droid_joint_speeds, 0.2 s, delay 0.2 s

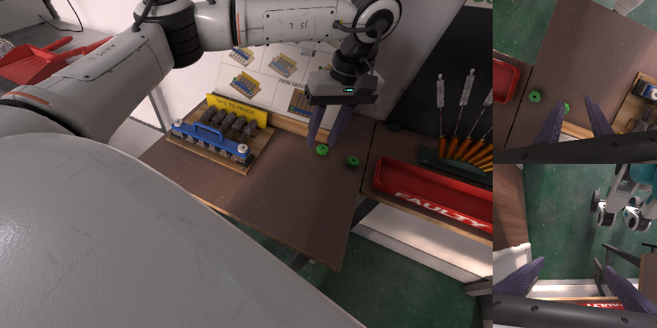R joints 118 76 -87 120 -68 112 -132, 330 -345 225, 0 0 -100, 0 100 0, 128. L joints 93 25 -88 79 -88 94 -85, 527 125 92, -1 0 -100, -65 76 1, 43. Torso joints 252. Base. Head 38 52. Camera 129 47 455, 49 38 -78, 62 -79 0

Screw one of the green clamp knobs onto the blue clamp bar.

[0.00, -0.01, 0.00, 0.00, 0.00, 0.00, 0.00, 0.00, -0.08, -0.75, -0.05, -1.13, -0.05, -0.08, 0.24, 0.64, 0.000, 0.000, 0.000, 0.00, 0.00, 0.00]
